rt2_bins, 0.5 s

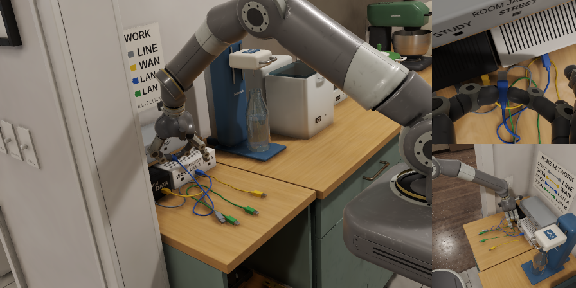R 788 53 124, 32 -9 -94, -31 -95 -1, 9, tips 0 -19 157, 30 94 176, 0 14 160, -30 95 176. Base. Camera -203 773 662, 68 -62 -38, -70 -71 -10

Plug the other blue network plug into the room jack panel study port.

0 152 154 129 133 126 173 255 128 128 128 128 128 128 128 128 128 128 128 128 128 128 128
